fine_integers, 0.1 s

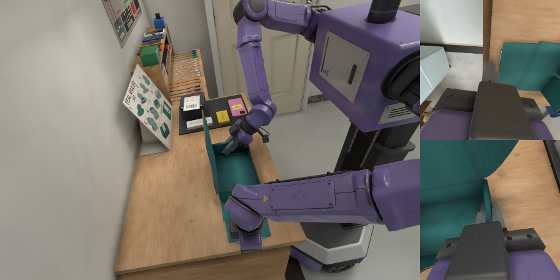R 501 -27 29, 69 -5 -72, -4 -100 3, 13. L 505 340 19, 0 0 -100, -15 -99 0, 0. Base. Camera 552 578 642, 0 -74 -67, -98 13 -15
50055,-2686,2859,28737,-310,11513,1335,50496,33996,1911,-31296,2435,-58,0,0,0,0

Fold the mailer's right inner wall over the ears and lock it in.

50270,-2942,2123,28335,-143,11704,493,50314,33644,1094,-31317,2162,-56,1,-6,-1,3
